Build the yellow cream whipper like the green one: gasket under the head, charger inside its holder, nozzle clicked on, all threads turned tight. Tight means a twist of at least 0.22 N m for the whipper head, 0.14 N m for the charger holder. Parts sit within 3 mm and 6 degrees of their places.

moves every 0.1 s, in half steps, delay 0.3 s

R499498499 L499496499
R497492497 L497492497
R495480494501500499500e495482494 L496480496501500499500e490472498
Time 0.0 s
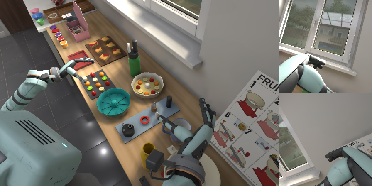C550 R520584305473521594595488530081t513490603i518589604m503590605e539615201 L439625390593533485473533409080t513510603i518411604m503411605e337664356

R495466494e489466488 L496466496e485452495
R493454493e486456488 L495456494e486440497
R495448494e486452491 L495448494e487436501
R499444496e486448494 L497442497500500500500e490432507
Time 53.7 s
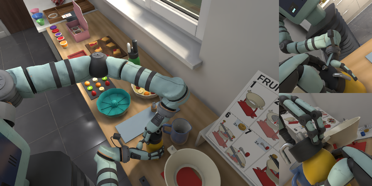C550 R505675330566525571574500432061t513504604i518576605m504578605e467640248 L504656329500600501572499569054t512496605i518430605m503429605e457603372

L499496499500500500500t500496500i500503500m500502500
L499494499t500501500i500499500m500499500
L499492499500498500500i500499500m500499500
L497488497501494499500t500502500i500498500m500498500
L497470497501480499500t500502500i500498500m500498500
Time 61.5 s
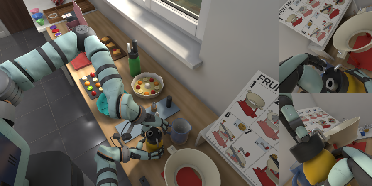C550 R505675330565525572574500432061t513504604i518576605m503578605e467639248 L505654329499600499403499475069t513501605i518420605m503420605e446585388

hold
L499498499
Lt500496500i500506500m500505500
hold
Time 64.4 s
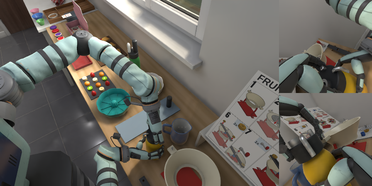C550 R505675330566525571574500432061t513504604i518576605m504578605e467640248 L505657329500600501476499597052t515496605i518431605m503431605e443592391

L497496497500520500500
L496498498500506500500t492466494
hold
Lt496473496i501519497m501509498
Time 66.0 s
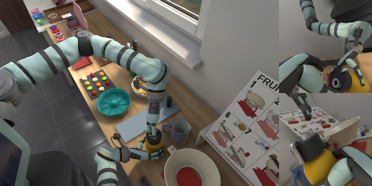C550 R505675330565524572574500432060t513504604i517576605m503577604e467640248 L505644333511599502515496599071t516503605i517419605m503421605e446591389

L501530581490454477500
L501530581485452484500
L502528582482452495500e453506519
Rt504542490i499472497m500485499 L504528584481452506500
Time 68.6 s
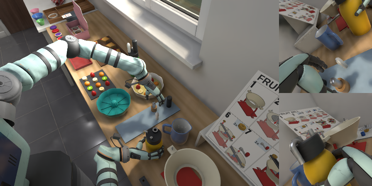C550 R505675330565524572574500433060t513504604i517576605m503577605e467640248 L508679386500600499416501554057t513497605i517427606m503427605e423603403

Lt500495500i500505500m500504500
L500496497t500493499i500506499m500503499
L500496497t500499500i500502500m500502500
Lt500496500i500503500m500503500
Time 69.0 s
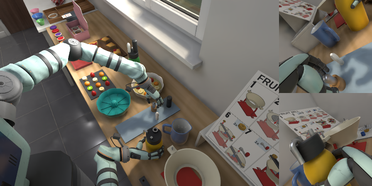C550 R505675330565524571574500432060t513504604i517576605m503577605e467640248 L507684386500600500416500554036t513487605i517437606m503438605e424606402

Lt500497500i500504500m500504500
Lt500496500i500505500m500505500
Lt500496500i500505500m500505500
Lt500496500i500505500m500505500
Lt500496500i500505500m500505500
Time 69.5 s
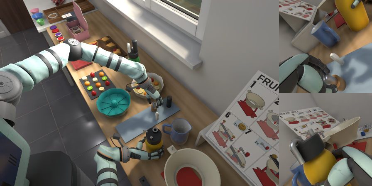C550 R505675330565524572574500432060t513504604i517576605m503577605e467640248 L508684386500600500416500554029t513483604i517441605m503441605e425606402

Lt500496500i500505500m500505500
Rt502542490 Lt500496500i500505500m500505500
Lt500501500i500501500m500505500
Lt500501500m500503500
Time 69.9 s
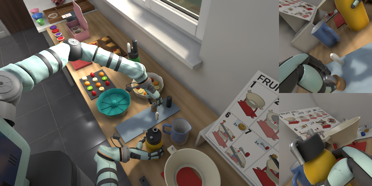C550 R505675330565524572574500432060t513504604i517576605m503577605e467640248 L508684386500600500416500554018t513478604i517448605m503447605e425606402

Lt500493498i500505498m500501499
Lt501488498i500507498
L497492497t500491498i500505498
L497472497m500502499
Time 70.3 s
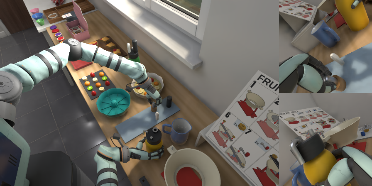C550 R505675330565524572574500432060t513504604i517576605m503578605e467640248 L508684386500600500416501554014t513478605i517450606m503452606e425606402

L499448496i499506498
L499430493t501493498
L498420483500502500500
L498422456t501492498m501503499
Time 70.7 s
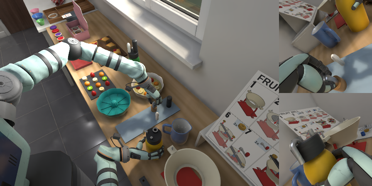C550 R505675330565524572574500433060t513504604i517576605m503578605e467640248 L508681386501600500416501554012t513475604i518451605m503451605e424604402

L497426429500504500500t501491498i500507498
L498434415t501490498
L497440411499504501500e519460491
L497442408499506501500m500503498e522462488
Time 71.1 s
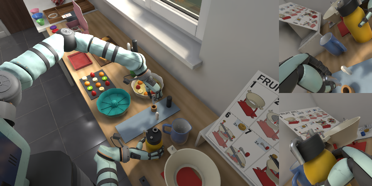C550 R505675330565524572574500432060t513504604i517576605m503578605e467640248 L507666381501600500416501555012t513476604i517451605m503452605e422594404

L495444406500506500500t501490497e525464485
L495444406500504500500e526472484
L495442409499504501500e529472481
L495444409499504501500
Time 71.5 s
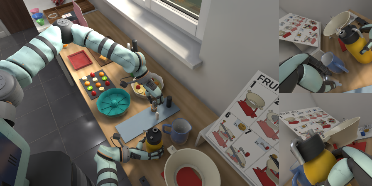C550 R505675330565524572574500432060t513504604i517576605m503578605e467640248 L507653362501600500418500558011t513475605i518451606m504451605e425585403

L496448414500504500500
L497468429500504500500
L498490450
L498498474
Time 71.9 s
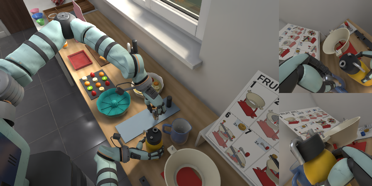C550 R505675330565524572574500432060t513504604i517576605m503578605e467640248 L506641342500600500420500560011t513475604i518451606m504451605e431578398

hold
hold
hold
hold
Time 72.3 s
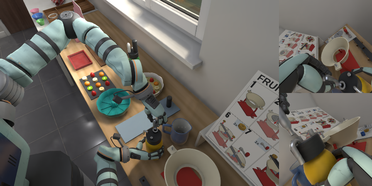C550 R505675330565524572574500432060t513504604i517576605m503578605e467640248 L506637331500600500421500562011t513475604i518451606m504451605e436576395

L496500498499500499500
L497502500497500497500
L496502501496500496500
L496502501496500496500
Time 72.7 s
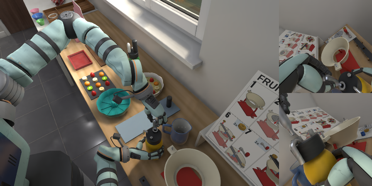C550 R505675330565524572574500433060t513504604i517576605m503578605e467640248 L506637331500600500421500562011t513475604i518451606m504451605e436576395

L496508498
L497512497
L500514497
L500514497
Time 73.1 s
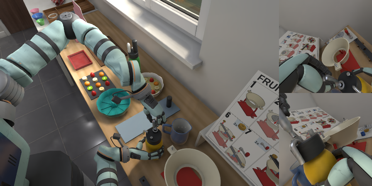C550 R505675330565524572574500433060t513504604i517576605m503578605e467640248 L506639332503600497421504562011t513475604i518451606m504451605e435577396

L497508497
hold
hold
hold
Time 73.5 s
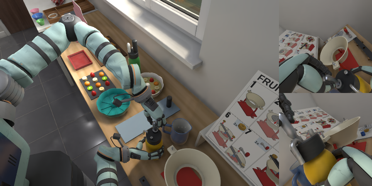C550 R505675330565524572574500433060t512504604i517576605m503578605e467640248 L506642332503600497421504562011t513475604i518451606m504451605e435579396

L499498499t502493498i499506498m500502499
L499496499t500498500i500502500m500501500
Lt500501500i500499500m500499500
L499490499i500499500m500498500
L499468499t500501500i500498500m500498500
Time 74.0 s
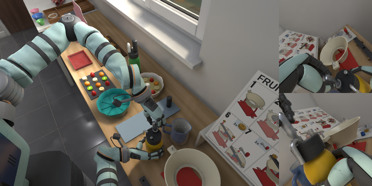C550 R505675330565524572574500433060t512504604i517576605m503578605e467639248 L506642332503600497421504562011t513475604i518451606m503451605e435579396

L499446499500500497500t500502500i500497500m500497500
L502450511502494487500t500505500i500493500m500493500
L506468530505486476500t500510500i500487499m500488500
L512500549505484471500t500511500i500487499m500487500
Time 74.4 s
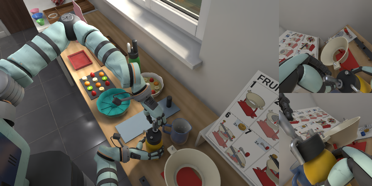C550 R505675330565524572574500433060t512504604i517576605m503578605e467640248 L506639332503600497421504562015t513477605i518449606m503450605e435578396

L520530563504482469500t500506500
L523546572503480470500
L525550577501478472500
L528552580498476480500
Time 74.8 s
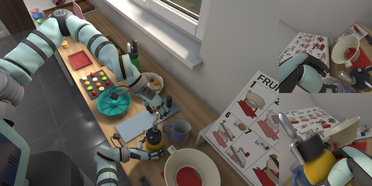C550 R505675330565524572574500433060t512504604i517576605m503578605e467639248 L508633337516599500418513556030t513483605i518440606m503441605e428576400

L529554582496474490500
L532552582494474503500
L533550581491474514500e522506491
L532548576491476522500
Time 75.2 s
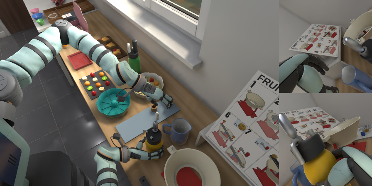C550 R505675330565525572574500433060t512504604i517576605m503578605e467639248 L514643354535593505415530543041t513488605i518434605m503434605e422589404

L531544572490478528500
L531540572492480529500
L530538571493482528500
L523540552496486525500
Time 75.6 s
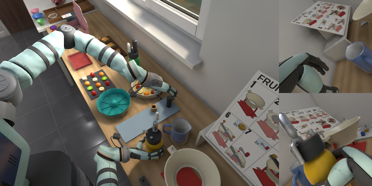C550 R505675330565524572574500433060t512504604i517576605m503578605e467640248 L522657374527596505406525522041t513488605i518434605m503434605e426591403

L513540529496490520500
L504524513497494511500
L499506501
hold
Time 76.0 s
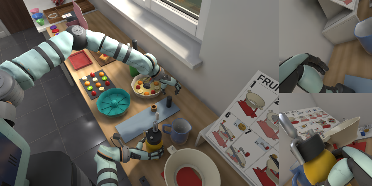C550 R505675330565524572574500432060t512504604i517576605m503578605e467640248 L528667389505600501400505508041t513488605i518434605m503434605e437591396

hold
L496518498501498499500t500498500i500502500m500501500
L496542501
L496548501t500499500
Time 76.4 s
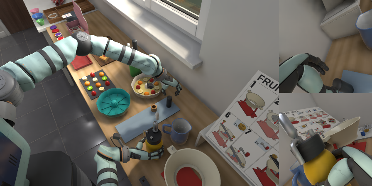C550 R505675330565524572574500433060t512504604i517576605m503578605e467640248 L528671391500600500400500506041t513488605i518434605m503434605e439594394

L497542497
L497524497
hold
hold
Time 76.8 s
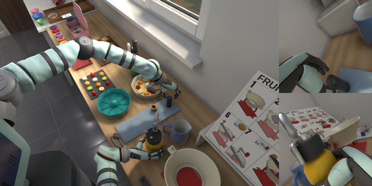C550 R505675330565524572574500433060t512504604i517576605m503578605e467640248 L528679392500600500400500505038t513486605i518435605m503435605e440600393

hold
hold
Lt500497500i500502500m500502500
Lt500495500i500504500m500505500
Li500504500
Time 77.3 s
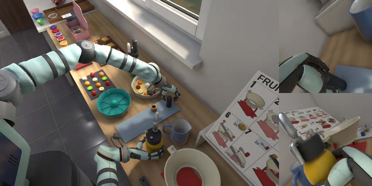C550 R505675330565524572574500433060t512504604i517576605m503578605e467640248 L528682392500600500400500505038t513486605i518436605m503435605e441602392

Lt500495500i500504500m500505500
Lt500495500i500504500m500505500
Li500504500m500505500
Lt499500500i500504500m500505500
Li500504500m500505500
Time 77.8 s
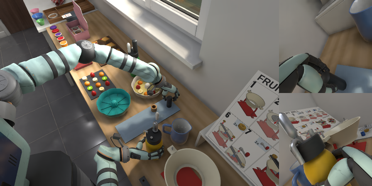C550 R505675330565524572574500433060t512504604i517576605m503578605e467640248 L528682392500600500400500505028t513481605i518440605m503441605e441602392

Lt500495499i500501500m500501500
Lt501486497i500504499m500501499
Lt502479494i499508497m500503498
Lt502480494i499511497m500505498
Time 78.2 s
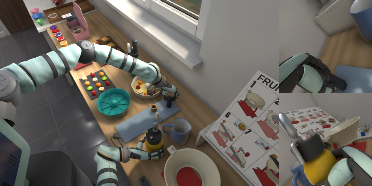C550 R505675330565524572574500433060t512504604i517576605m503578605e467640248 L528682392500600500400500505023t512481605i518444605m503446605e441602392

L497492497t502481494i499513496m500507497
L497472497
L499446496500498500500
L495426486500492500500
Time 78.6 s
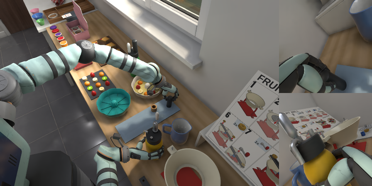C550 R505675330565524572574500433060t512504604i517576605m503578605e467640248 L528682392500600500400500505020t513477604i518443605m503444605e441602392

L490414474501486501500e493418507
L481416453501482501500
L473424430500478500500
L469428419500474500500
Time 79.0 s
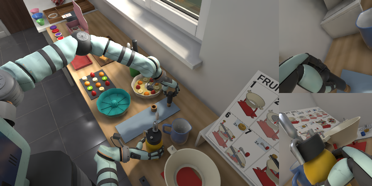C550 R505675330565524572574500432060t512504604i517576605m503578605e467640248 L528670390500600500400500501020t513477604i517443605m503445605e439594394

L469432417499474501500
L471434415499474501500
L471434415501472501500
L471432415501472501500
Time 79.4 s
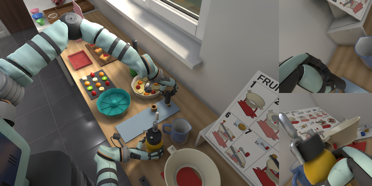C550 R505675330565524572574500432060t512504604i517576605m503578605e467640248 L522654375501600501401501483020t513477604i517443605m503445605e437577394

L471434415500472503500
L469434417499472501500e525444453
L468434415499474501500e525444447
L470434414500476503500e524444443
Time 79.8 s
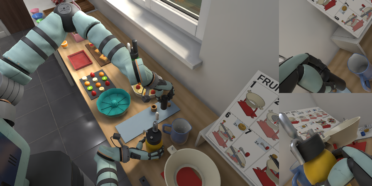C550 R505675330565524572574500432060t512504604i517576605m503578605e467640248 L516639357501600501407501463020t513477604i517443605m503445605e438567391

L471438418501480501500
L477458434501484501500
L482482454500486503500
L491494476t501482494m501506498
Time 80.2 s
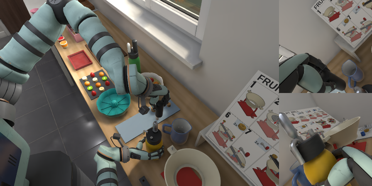C550 R505675330565524572574500432060t512504604i517576605m503578605e467640248 L511627342501600500415500447020t513477604i517443605m503445605e443555380

L496498493
L499498499500500500500
hold
hold
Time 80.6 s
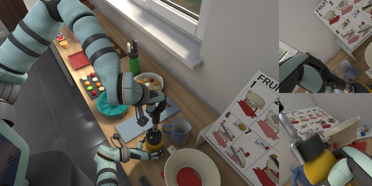C550 R505675330565524572574500433060t512504604i517576605m503578605e467639248 L507622331500600500421500439020t513477604i517443605m503445605e446548371

L494498497500500497500
L492500497500500494500
L492502497502500493500
L493504498502500493500
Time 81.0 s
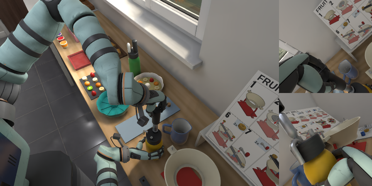C550 R505675330565524572574500433060t512504604i517576605m503578605e467639248 L507622332500600500421500439020t513477604i517443605m503445605e446548371

L496510498
L496518498
L497528497
L499536499
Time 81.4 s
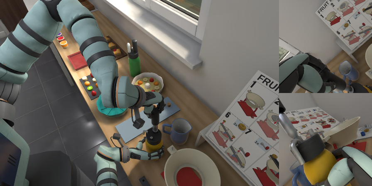C550 R505675330565524572574500433060t512504604i517576605m503578605e467639248 L506624332505600501421505439020t513477604i517443605m503445605e445548371

L499544499
L497550500
L499542499
L499526499
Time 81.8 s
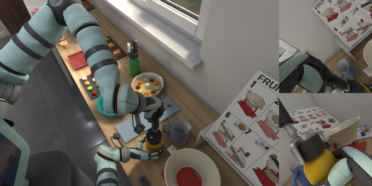C550 R505675330565524572574500433060t512504604i517576605m503578605e467639248 L506631332505600501421505439020t513477604i517443605m503445605e448551371

L497512497
hold
L497500497
hold
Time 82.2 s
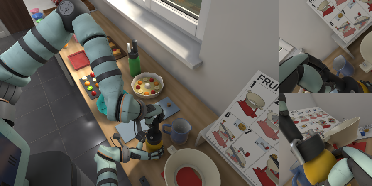C550 R505675330565524572574500433060t512504604i517576605m503578605e467639248 L506639332505600501421505439020t513477604i517443605m503445605e451557371

L499500499500508500500t500483495
L499500499500544500500t500485495i500512496
L497500497500580500500t500486496i500511497
L496500501500598500500m500506498e444532581
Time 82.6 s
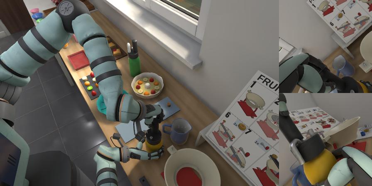C550 R505675330565524572574500432060t512504604i517576605m503578605e467639248 L506639332505600501420505440020t513477604i517443605m503445605e452557371

L497500503500600500500
L497500500499590501500t501486497m500505499
L497502497499580501500i499510498e477492516
L499502499499574501500t502487497
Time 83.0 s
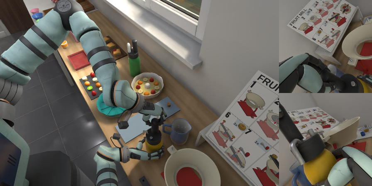C550 R505675330565524571574500432060t512504604i517576605m503578605e467640248 L506640332504600498400504495020t512477604i518444605m503445605e443562384

L500500500499566499500
L503500500500560497500e496550525
L501502501500558500500e498592537
L499502501499570501500
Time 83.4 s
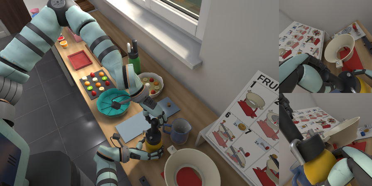C550 R505675330565524572574500433060t512504604i517576605m503578605e467640248 L505639332501600496415503552020t512477604i517443606m503445605e438560388

L499502501499590501500
L500500497497602500500
L502500496497604500500e557578458
L500500497500602500500e563582442
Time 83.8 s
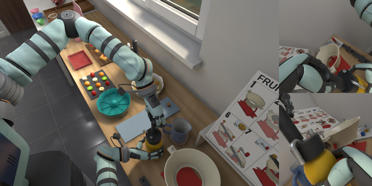C550 R505675330566524571574500432060t512504604i517576605m503578605e467639248 L506640332499600496451503587020t514477605i517443606m503445605e437575394

L499500499500602500500t499487497i500510497e567566425
L499500499500588500500e555544424
L499500496500568500500e541554430
L499500499500542500500e526556446
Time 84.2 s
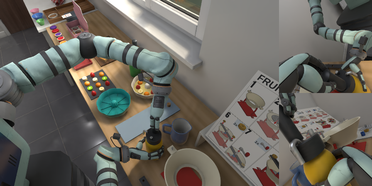C550 R505675330565525572574500432060t512504604i517576605m503578605e467640248 L506639332496600497526504596020t514477605i517443606m503445605e449592386

L499502501501518499500
hold
hold
L499500499i500509497
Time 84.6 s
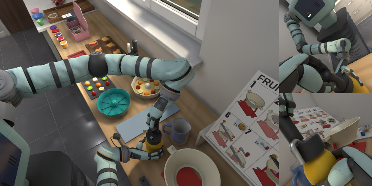C550 R505675330565524572574500432060t512504604i517576605m503578605e467640248 L506640332495600497564505577020t513478605i518444605m503445605e457603372

Lt500494499i500504499m500502500e503508492
L499498499t500501500i499500500m500499500
L499498499500494500500i500499500e500512497
L499500499501480501500t500502500i500499500m500498500
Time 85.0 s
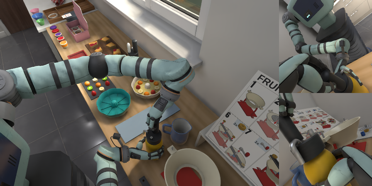C550 R505675330566524571574500432060t512504604i517576605m503578605e467640248 L506640332496600498565504576020t513477605i518444605m503445605e458603371

L497500500500446503500t500502500i500498500m500498500
L497500500499410501500t500503500i500497500m500497500
L496502501500394500500t500506500i500494500m500494500
L494500500500392500500t500504500i500496500
